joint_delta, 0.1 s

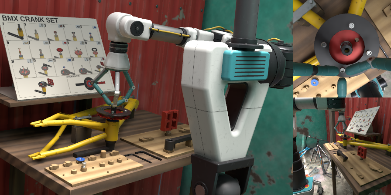R joints 95 28 -83 115 93 -96 -126, 520 -14 149, 0 0 -100, -84 -53 0, 12, tips 0 -12 167, 11 6 168, -11 6 167. Torso joints 308. Base. Camera -675 800 531, 76 -61 -22, -60 -79 11

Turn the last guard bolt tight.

R495503504507499497279499t500501499i500500500m501499500
